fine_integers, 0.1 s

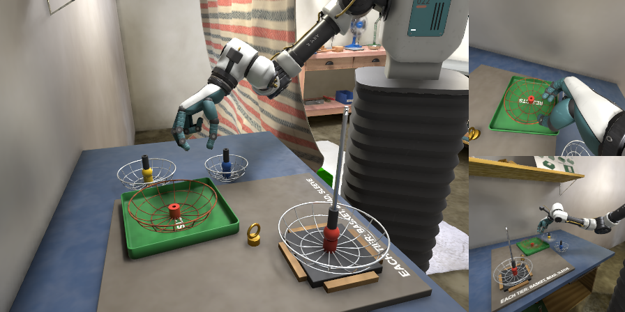R 511 -496 1026, 38 17 -91, 41 -91 0, 36, tips 15 22 124, 24 72 125, 7 73 125, -10 41 66, -21 39 60. Base. Camera 1127 -207 1290, -87 -29 -40, -31 95 -2
51072,-49581,102557,-29162,-6232,-6340,3590,1452,2156,12433,2379,7223,12532,657,7269,12488,-1006,4051,6573,-2112,3929,5976,0,0,0

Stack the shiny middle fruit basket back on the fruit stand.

49051,-55137,102475,-29770,-4469,-6374,3610,1464,2136,12435,2376,7230,12530,654,7276,12484,-995,4034,6506,-2172,3936,5939,-14,3,3
